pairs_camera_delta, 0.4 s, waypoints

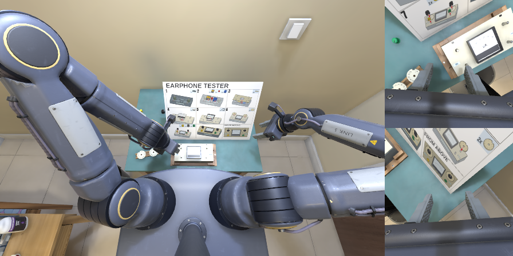R 301 12 733, -34 19 92, 58 -72 37, 59. L -92 83 711, 16 30 94, 83 48 -30, 56. Base. Head 0 63. Camera 1563, 0 -45 -89

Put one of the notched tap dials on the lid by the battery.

R: position x=+0 y=+0 z=+0 rotation rx=+0.0 ry=+0.1 rz=+0.0 | L: position x=-75 y=+7 z=+22 rotation rx=+4.0 ry=+15.0 rz=+21.2 | base forward=+0 left=+0 turn_left=+0.0
